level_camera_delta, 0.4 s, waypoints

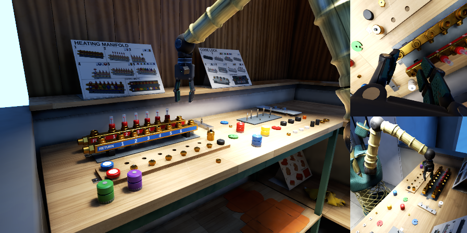R 42 145 929, 0 100 0, -96 0 27, 50. Base. Camera 1218, 0 25 97, 100 0 0

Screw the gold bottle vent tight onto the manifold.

R581577447500447500500 B500500500
